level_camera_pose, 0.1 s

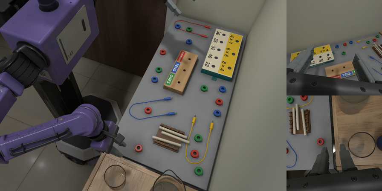R -73 819 289, 43 90 -11, -29 3 -96, 28. L 184 639 842, 68 48 -55, -69 18 -70, 94. Camera 974, 1 85 53, 100 -1 0
R482705322543590489471503404028 L546660460568548445431518430094

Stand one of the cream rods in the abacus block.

R492714332529595493469502405028 L546660461568548445431518430094
